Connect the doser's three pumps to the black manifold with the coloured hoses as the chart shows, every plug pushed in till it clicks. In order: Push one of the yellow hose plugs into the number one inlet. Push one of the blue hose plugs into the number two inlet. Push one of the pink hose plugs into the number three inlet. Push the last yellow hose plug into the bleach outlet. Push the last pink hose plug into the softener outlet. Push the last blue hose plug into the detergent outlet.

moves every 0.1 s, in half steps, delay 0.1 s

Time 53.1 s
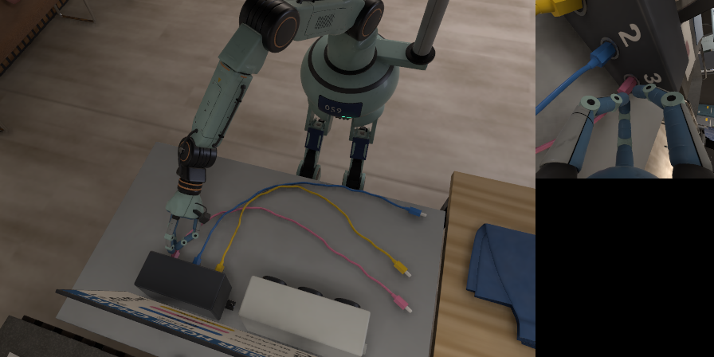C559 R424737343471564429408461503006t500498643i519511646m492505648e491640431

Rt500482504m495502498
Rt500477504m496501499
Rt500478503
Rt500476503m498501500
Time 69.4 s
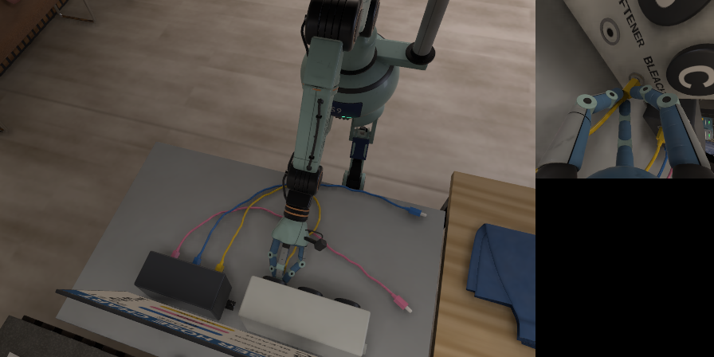C559 R492740323474558423409459500011t500488648i515509647m489506648e523632418

Rt500514494i489493496m512492494
Rt500515491i487491494m515489491
Rt500515489i485489492m517486489
Rt500515487i483488489m519484486
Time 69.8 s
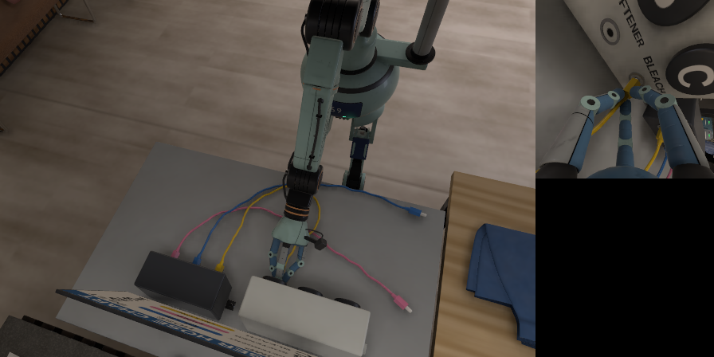C559 R492739323474558423409459500009t500491648i514509649m490507649e523632418

hold
hold
hold
R499502498
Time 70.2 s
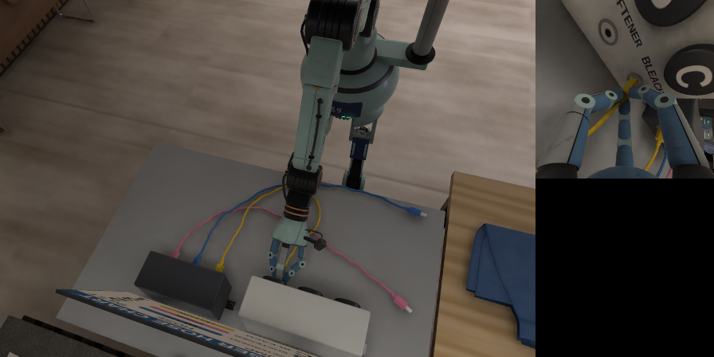C559 R491739323474558423409459500009t500489646i514507648m491505648e523632418

R498500497
R496500489
R494500481502500499500t500505501i497501499m503499499
R494502476t500508501i495501499m505499498
